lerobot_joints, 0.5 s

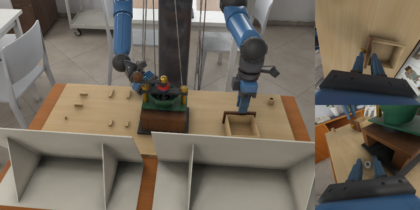R joints -6 -10 70 83 -48 71, 416 -16 31, 46 79 -40, 86 -51 0, 33. L joints 6 13 81 0 -94 -93, 512 263 89, 0 0 -100, 100 5 0, 24. Torso joints 830. Base. Camera 1393 53 787, -78 -7 -63, -9 100 0
{"right_j1.pos": -5.9, "right_j2.pos": -9.7, "right_j3.pos": 70.1, "right_j4.pos": 83.5, "right_j5.pos": -47.8, "right_j6.pos": 70.8, "right_grip.pos": 35, "left_j1.pos": 6.2, "left_j2.pos": 12.7, "left_j3.pos": 81.0, "left_j4.pos": -0.2, "left_j5.pos": -93.9, "left_j6.pos": -93.2, "left_grip.pos": 26, "t1.pos": 830.4, "forward.pos": 0.0, "left.pos": 0.0, "turn_left.pos": 0.0}

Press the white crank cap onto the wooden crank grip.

{"right_j1.pos": -5.9, "right_j2.pos": -9.6, "right_j3.pos": 69.9, "right_j4.pos": 83.5, "right_j5.pos": -47.8, "right_j6.pos": 70.8, "right_grip.pos": 0, "left_j1.pos": 6.2, "left_j2.pos": 12.8, "left_j3.pos": 81.0, "left_j4.pos": -0.2, "left_j5.pos": -93.9, "left_j6.pos": -93.2, "left_grip.pos": 25, "t1.pos": 830.4, "forward.pos": 0.0, "left.pos": 0.0, "turn_left.pos": 0.0}
